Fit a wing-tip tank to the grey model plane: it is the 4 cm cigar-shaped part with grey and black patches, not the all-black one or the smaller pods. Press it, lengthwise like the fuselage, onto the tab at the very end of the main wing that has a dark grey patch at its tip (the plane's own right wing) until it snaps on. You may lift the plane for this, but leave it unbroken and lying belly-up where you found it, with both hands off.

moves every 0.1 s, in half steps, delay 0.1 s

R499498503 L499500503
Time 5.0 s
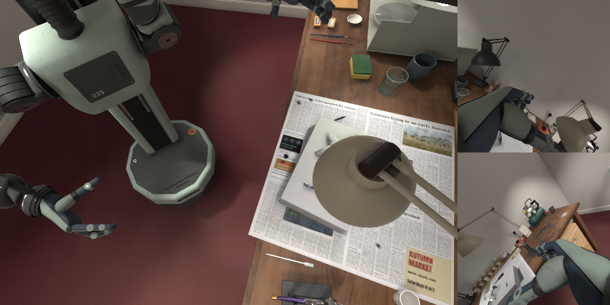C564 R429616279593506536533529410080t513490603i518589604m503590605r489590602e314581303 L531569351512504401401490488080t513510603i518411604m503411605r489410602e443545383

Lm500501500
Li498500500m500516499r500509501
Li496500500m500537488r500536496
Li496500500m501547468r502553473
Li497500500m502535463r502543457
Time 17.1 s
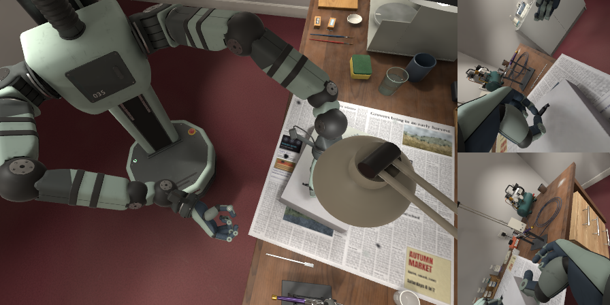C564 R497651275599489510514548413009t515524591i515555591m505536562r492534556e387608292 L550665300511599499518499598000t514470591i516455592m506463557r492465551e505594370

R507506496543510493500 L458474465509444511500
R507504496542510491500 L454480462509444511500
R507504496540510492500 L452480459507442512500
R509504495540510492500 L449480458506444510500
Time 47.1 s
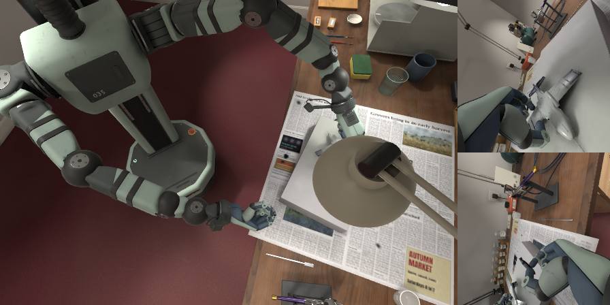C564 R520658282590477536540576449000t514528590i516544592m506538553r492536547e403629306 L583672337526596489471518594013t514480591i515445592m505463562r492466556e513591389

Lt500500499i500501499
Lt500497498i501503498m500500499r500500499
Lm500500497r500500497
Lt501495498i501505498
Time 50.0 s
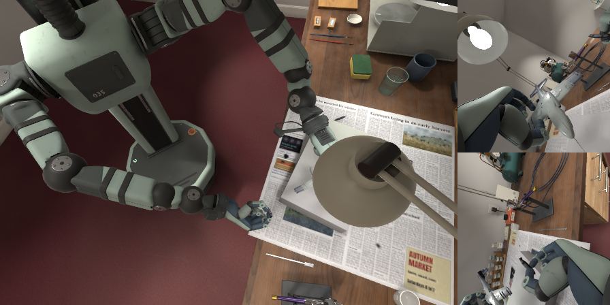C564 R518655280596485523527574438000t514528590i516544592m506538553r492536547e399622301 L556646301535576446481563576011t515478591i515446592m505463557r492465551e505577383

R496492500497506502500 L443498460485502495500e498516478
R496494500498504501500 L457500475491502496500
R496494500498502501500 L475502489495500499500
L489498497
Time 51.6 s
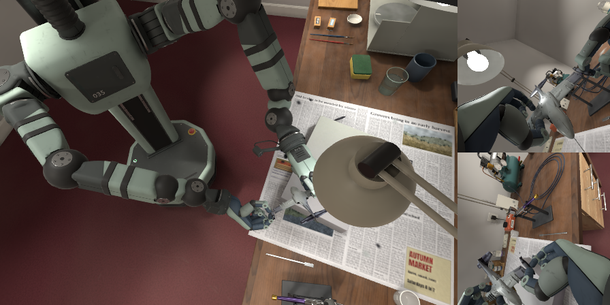C564 R519653279598488515519571433000t516528591i516544592m506538553r492536547e401620302 L543645290537568436484572567011t515478591i515446592m505463557r492465551e503579378

R498496504492506498500
R498498504
hold
hold
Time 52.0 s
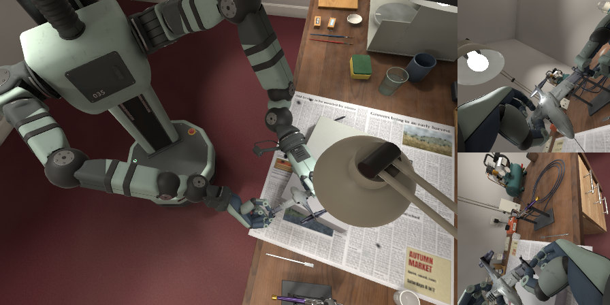C564 R519653280598487512518568429000t516528591i516544592m506538553r492536547e402620303 L543645290537568436484572567011t515478591i515446592m505463557r492465551e503579378

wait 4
R497498502
hold
hold
R497498502
hold
hold
R497498502t499505498
hold
hold
hold
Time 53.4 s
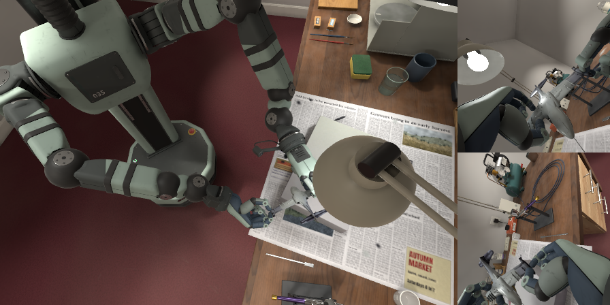C564 R519653280598487512518568429000t515528591i516544592m506538553r492536547e402620303 L543645290537568436484572567011t515478591i515446592m505463557r492465551e503579378

R498498501
hold
R496498500
hold
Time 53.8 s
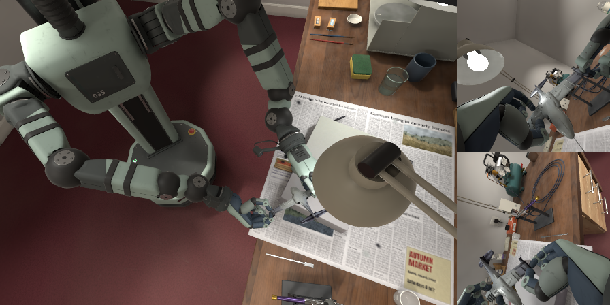C564 R519653280598487512518568429000t515529591i516544592m506538553r492536547e402620303 L543645291537568436484572567011t515478591i515446592m505463557r492465551e503579378

R495498499
R493498500
hold
hold
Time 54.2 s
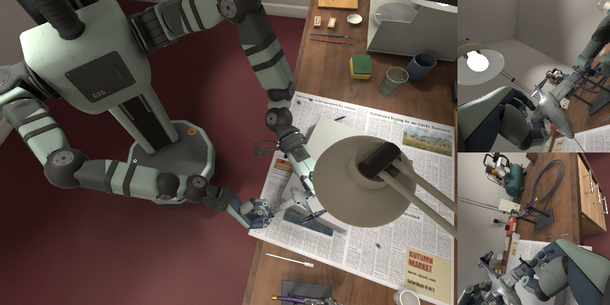C564 R519653280598487512518568429000t515529591i516544592m506538553r492536547e402620302 L543645290537568436484572567011t515478591i515446592m505463557r492465551e503579378

hold
R499496503502502499500
R499496503504502500500
hold
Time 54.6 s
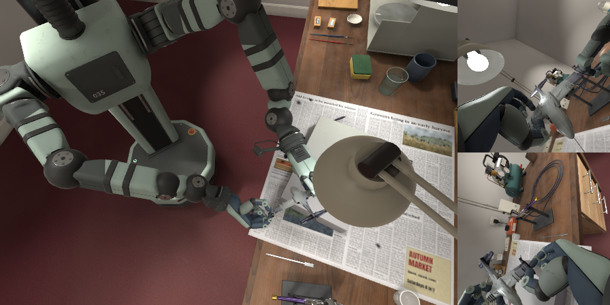C564 R519653280598487511517569430000t515529591i516544592m506538553r492536547e402620302 L543645290537568436484572567011t515478591i515446592m505463557r492465551e503579378

R498498501502500499500
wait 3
R497498502
hold
R499498503
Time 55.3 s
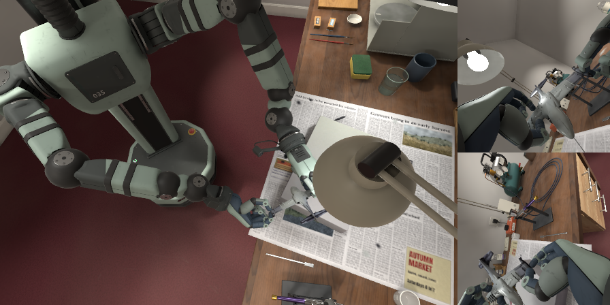C564 R519653280598486511517570430000t515529591i516544592m506538553r492536547e402620303 L543645290537568436484572567011t515478591i515446592m505463557r492465551e503579378

hold
hold
R497496502
hold
hold
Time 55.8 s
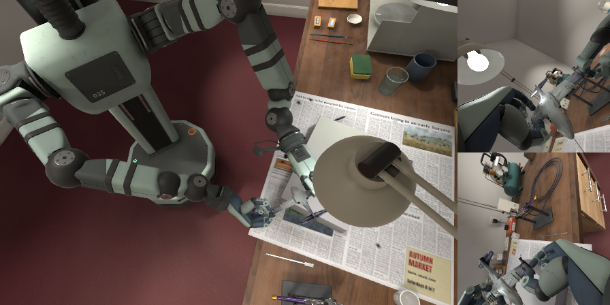C564 R519653280598487511517570430000t515529591i516544592m506538553r492536547e402620303 L543645291537568436484572567011t514478591i515446592m505463557r492465551e503579378

hold
R496498500
hold
hold
R496498500
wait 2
R496498500
hold
R493498500
hold
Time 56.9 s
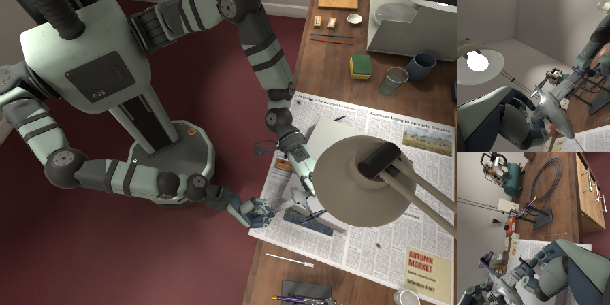C564 R519653280598486511517570430000t515528591i516544592m506538553r492536547e402620303 L543645290536568436484572567011t515478591i515446592m505463557r492465551e503579378

hold
Lt498497498
hold
hold
R496498500t500503499i500497498
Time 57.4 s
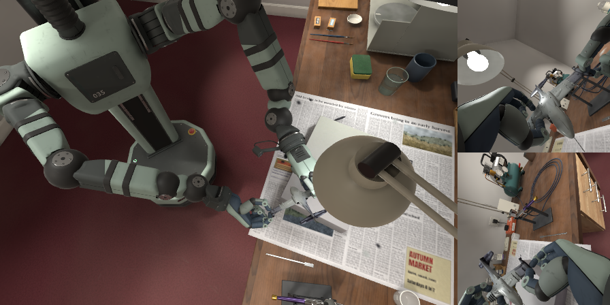C564 R519653280598486511517570430000t514528591i516544592m506538553r492536547e401620302 L543645290537568436484572567011t515478591i515446592m505463557r492465551e503579378

Rt501500500i500499500
Rt500499500i500501500
hold
Rt500499500i500502500
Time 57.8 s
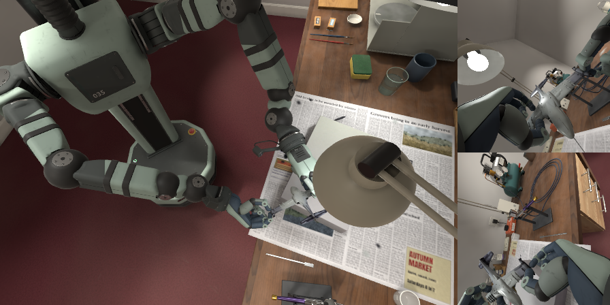C564 R519653280598487511517570430001t515528591i516544592m506538553r492536547e401620302 L543645291537568436484572567011t514478591i515446592m505463557r492465551e503579378

Rt500497500i499507500m500499504r500499503
Rt500494500i499510500m500498506r500498505
Rt499491501i498511500m500498506r500498505
Rt499494501i499507500m499500505r500499505
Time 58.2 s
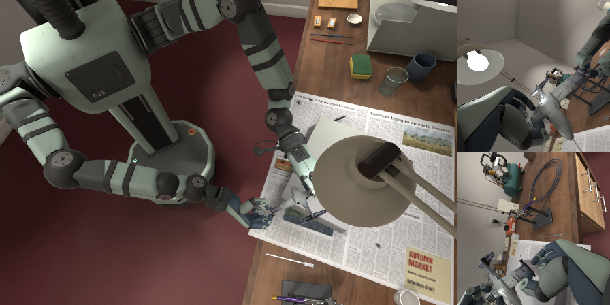C564 R519653280598486511517570430008t515523591i515553592m506536557r492534551e401620302 L543645291537568436484572567011t514478591i515445592m505463557r492465551e503579378

Rt500498499m499501504
Rt500501499m500501503
hold
hold
hold
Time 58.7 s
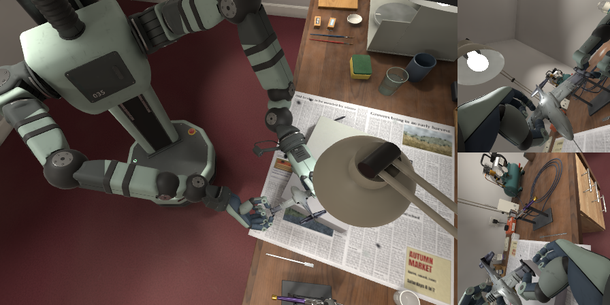C564 R519653280598486511517570430014t514520591i514558592m505537562r492533555e401620302 L543645290537568436484572567011t514478591i515445592m505463557r492465551e503579378

R493498500r500500501
R489500497
R484500496
R481500495 L500498504
R469500495 L518496515501500502500
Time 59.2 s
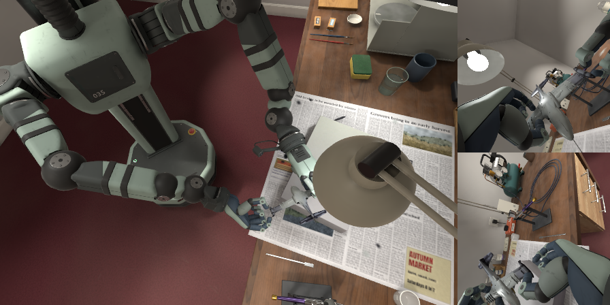C564 R517653279598486511517570430014t514521591i514558592m505537562r492533556e400620301 L543645290537568436484572567011t514478591i515445592m505463557r492465551e503579378

R460500499 L540496532504500502500
R443496502 L558502554512500504500
R429490505 L569510573520500509500
R424484509 L569516580524498513500
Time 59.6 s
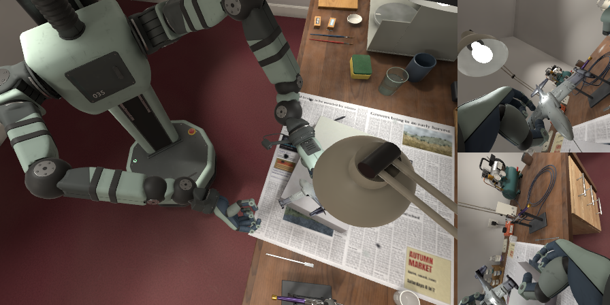C564 R509653279599487511517570430014t514521591i514558592m505537562r492533556e392618295 L551646297535571439483569570011t514478591i515445592m505463557r492465551e506579382

R426482512e438484467 L568522583527498514500
R427482514e437488473 L567528584528498516500e507508512
R430484512 L564530583528498516500e519522524
R444486508 L560536581528498516500
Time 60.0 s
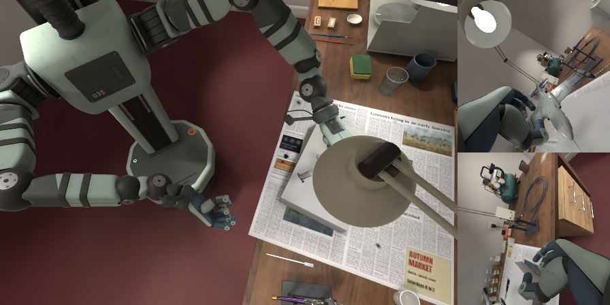C564 R494650281599487511517570430014t514521591i514558592m505537562r492533556e378613288 L566651315527585454476552582011t514478591i515445592m505463557r492465551e508580388

R462490507 L557542580527498514500
R481494504 L550548572526498512500
L540550560521498511500
L525544538511500507500
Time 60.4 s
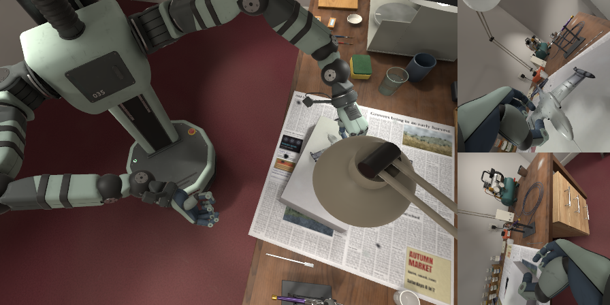C564 R485648283599486511517570430014t514521591i514558592m505537562r492533556e370611286 L579661332518595473470531590011t514478591i515445592m505463557r492465551e513587393

L513538522505500501500
L503526510
L498518504
L496510500500500500500
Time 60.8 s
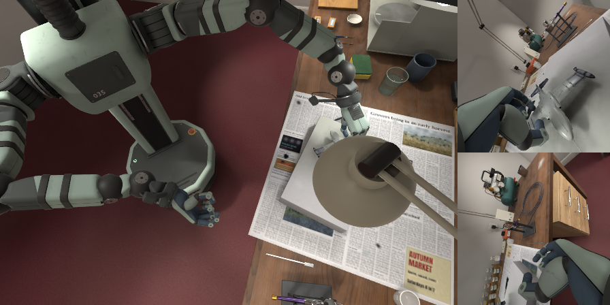C564 R485648283598486511517570431014t514521591i514558592m505537562r492533556e370611286 L583670338515597479469525592011t514478591i515445592m505463557r492465551e516595394

L496506500
L496504500
R497498502
hold
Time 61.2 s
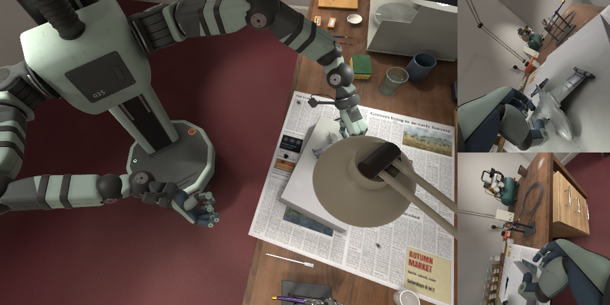C564 R485648282598486511517570431014t514521591i514558592m505537562r492533556e370611286 L583672338515597479469525592011t514478591i515445592m505463557r492465551e516597394

L498498501
hold
hold
Lt499498499i501505498
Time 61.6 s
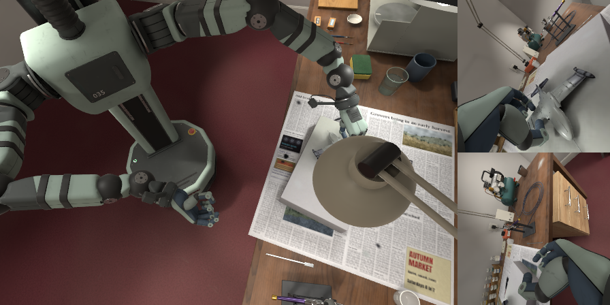C564 R485648283598486511517570431014t514521591i514558592m505537562r492533556e370611286 L583672338515597479469525592011t514478591i515445592m505463557r492465551e516598394

Lt500499499i500502499
Lt500501500i500499500
hold
Lt500502500i500499500
Li500498500
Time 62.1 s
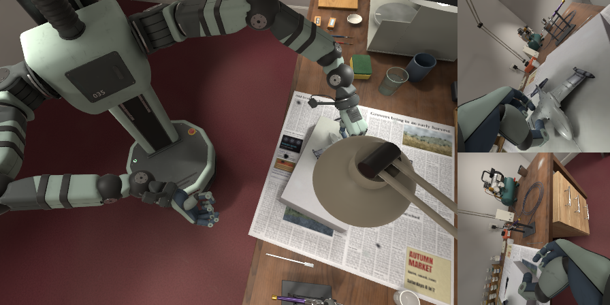C564 R485648283598486511517570431014t514521591i514558592m505537562r492533556e370611286 L583672338515597479469525592012t514479591i515445592m505463557r492465551e516598394

Lt499503500i499495500m500500502r500500501
Lt499506500i499493499m500500503r500501503
Lt499506500i499493499m500500504r500501504
Lm500500503
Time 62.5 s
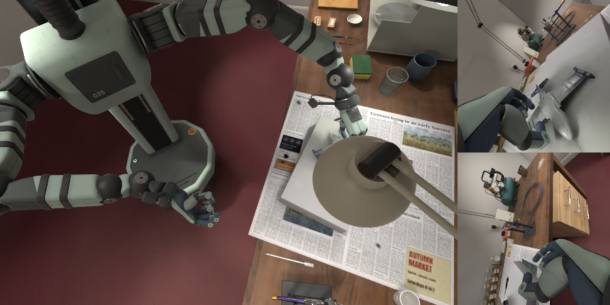C564 R485648283598486511517570431014t514521591i514558592m505537562r492533556e370611286 L583672338515597479469525592018t513483591i514440592m505463559r492466552e516598394

Lt500501500m500500502r500500502
hold
Lm500500501
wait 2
L495490503
L493482504
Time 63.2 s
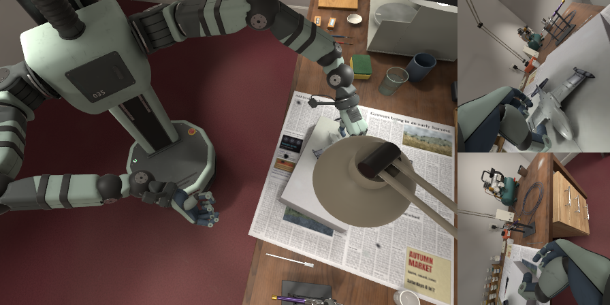C564 R485648283598486511517570431014t514521591i514558592m505537562r492533556e370611286 L583672338515597479469525592024t513486591i513436591m505464562r492466555e516598394

L491470508
L488458512
L484444519
L479434527
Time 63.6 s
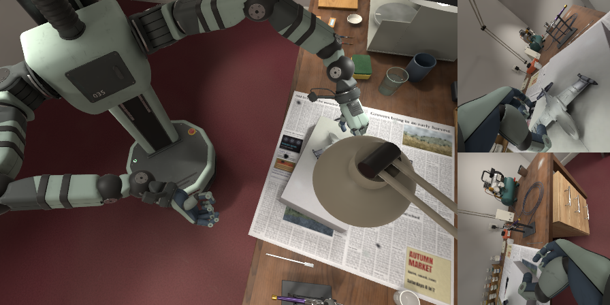C564 R485648283598486511517570431014t514521591i514558592m505537562r492533556e370611286 L582665340515596479469525592024t513486591i513436591m505464562r492466555e515592395

L475432536
L472434543
L469438546
L470442544
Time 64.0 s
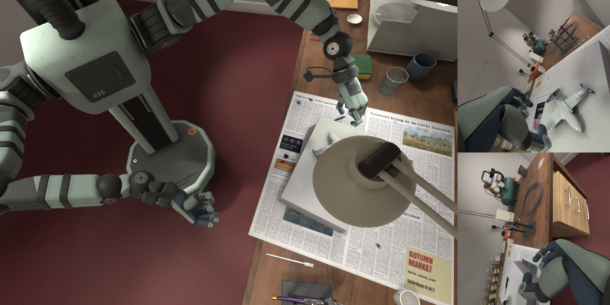C564 R485648283598486511517570431014t514521591i514558592m505537562r492533556e370611286 L577652348515596478469525592024t513486591i513436591m505464562r492466555e510579400

L478452534
L485468521
L492484510
hold
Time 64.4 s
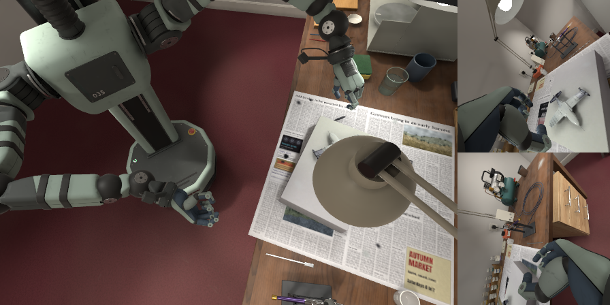C564 R485648283598486511517570431014t514521591i514558592m505537562r492533556e370611286 L573643354515596478469525592024t513486591i513436591m505464562r492466555e505570405

hold
hold
hold
hold
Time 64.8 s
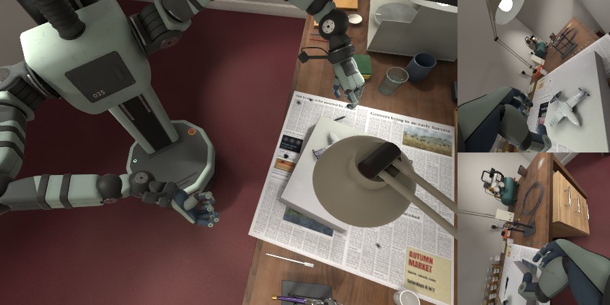C564 R485648283598486511517570431014t514521591i514558592m505537562r492533556e370611286 L573643354515596479469525592024t513486591i513436591m505464562r492466555e505569405

hold
hold
hold
hold
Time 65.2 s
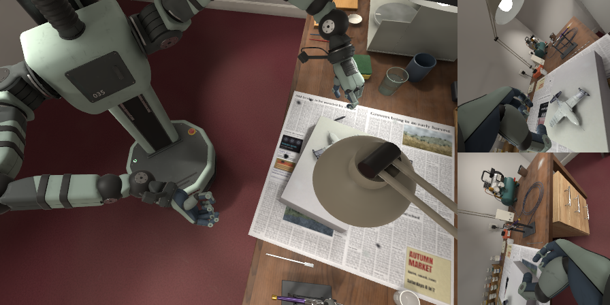C564 R485648283598486511517570431014t514521591i514558592m505537562r492533556e370611286 L573643354515597479469525592024t513486591i513436591m505464562r492466555e505569405

done
